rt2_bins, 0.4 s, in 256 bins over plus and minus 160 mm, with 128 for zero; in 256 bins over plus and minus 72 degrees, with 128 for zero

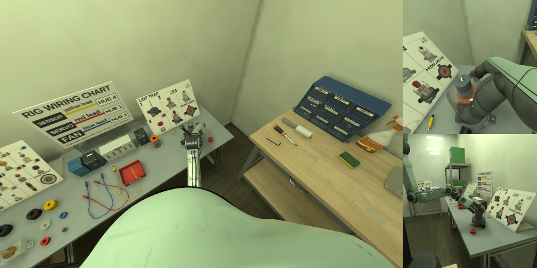R 690 -161 125, 67 26 -70, 37 -93 0, 99, tips 20 -1 149, 30 116 152, 8 117 150, -13 48 80. Camera 100 -25 867, 57 -20 -80, -33 -94 0

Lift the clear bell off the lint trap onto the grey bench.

0 128 128 128 128 128 127 60 128 134 129 128 127 129 127 126 128 128 129 126
